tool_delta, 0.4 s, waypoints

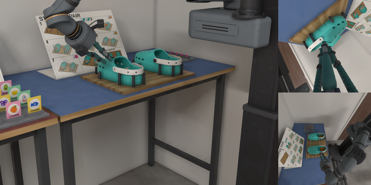R -129 323 1382, 49 62 62, -80 4 60, 19. Base. Camera 449, 0 32 95, 100 0 0

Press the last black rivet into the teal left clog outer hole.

R545500526498490489490 B500500500
